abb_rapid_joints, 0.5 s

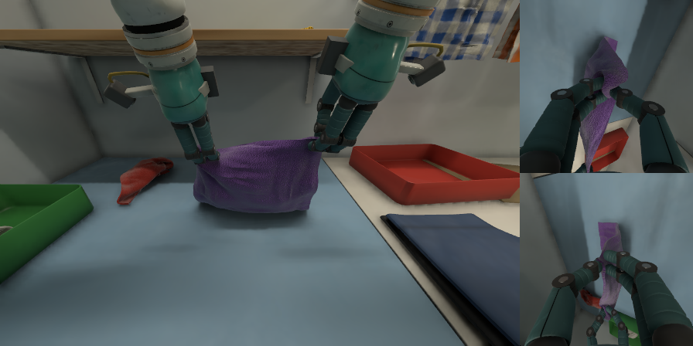R joints 122 54 -116 120 -106 47 97, 468 -99 200, 43 11 -90, -90 0 -43, 0, tips 0 -8 147, 12 4 147, -12 4 148. L joints 102 52 -94 115 -113 67 101, 486 91 177, 45 -3 -89, 88 16 44, 0, tips 0 11 146, 12 -7 146, -12 -5 148. Torso joints 485. Base. Head 0 29. Camera 199 0 288, 88 0 -48, 0 -100 0
T_ROB_R: MoveAbsJ [122.2,54.2,-116.2,120.4,-106.2,47.1,96.6], vmax, fine, tool0;
T_ROB_R: g_MoveTo 0.0;
T_ROB_R: Set_thumb [0.0,-8.3,146.6];
T_ROB_R: Set_index [11.5,4.3,147.2];
T_ROB_R: Set_middle [-11.5,4.2,148.0];
T_ROB_L: MoveAbsJ [101.9,51.9,-94.3,115.3,-113.3,67.0,101.4], vmax, fine, tool0;
T_ROB_L: g_MoveTo 0.3;
T_ROB_L: Set_thumb [0.0,11.5,145.8];
T_ROB_L: Set_index [11.5,-7.1,146.0];
T_ROB_L: Set_middle [-11.5,-4.9,147.8];
Set_torso [485.1];
Set_base [0.0,0.0,0.0];
Set_head [0.0,28.7];

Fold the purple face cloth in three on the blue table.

T_ROB_R: MoveAbsJ [118.9,53.4,-116.2,124.0,-109.5,47.7,101.5], vmax, fine, tool0;
T_ROB_R: g_MoveTo 0.1;
T_ROB_R: Set_thumb [0.0,3.1,141.7];
T_ROB_R: Set_index [11.5,-2.8,143.8];
T_ROB_R: Set_middle [-11.5,-6.4,143.3];
T_ROB_L: MoveAbsJ [98.8,51.5,-94.9,118.0,-114.5,66.8,104.1], vmax, fine, tool0;
T_ROB_L: g_MoveTo 0.0;
T_ROB_L: Set_thumb [0.0,0.8,141.2];
T_ROB_L: Set_index [11.5,-1.5,143.8];
T_ROB_L: Set_middle [-11.5,3.8,143.7];
Set_base [-0.1,0.1,0.0];
Set_head [0.0,28.8];
